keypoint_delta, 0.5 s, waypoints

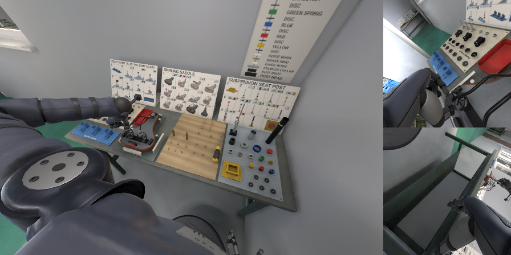R 233 743 -11, 52 30 80, -86 22 47, 96, tips 15 -12 123, 21 106 124, 4 106 125, -13 107 122, -28 104 102. L -365 521 461, 0 100 0, 89 0 -45, 1, tips 18 -34 106, 19 -55 108, 6 -44 72, -10 -40 65, -21 -39 58. Head 32 49. Camera 1446, 0 75 66, 100 0 0

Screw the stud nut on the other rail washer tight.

R499500500501500500501500500t500500500r500500500 L501501503481500492517500506t500492496i502508495m500500494r500500494l501499496
